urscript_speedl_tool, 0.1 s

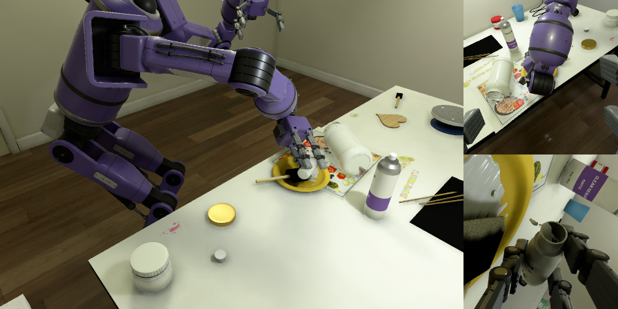R 222 571 754, 26 32 -91, 37 -91 -21, 32. L 104 298 1157, 19 52 -84, -97 -2 -23, 128. Camera 1383, 0 57 82, 100 0 0

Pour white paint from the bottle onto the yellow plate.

speedl(in_tool([0.001, 0.000, -0.001, 0.00, 0.00, 0.00]), a=5) # right
rq_move(194) # right
speedl(in_tool([0.000, 0.000, -0.001, 0.00, 0.00, 0.00]), a=5) # left
rq_move(0) # left
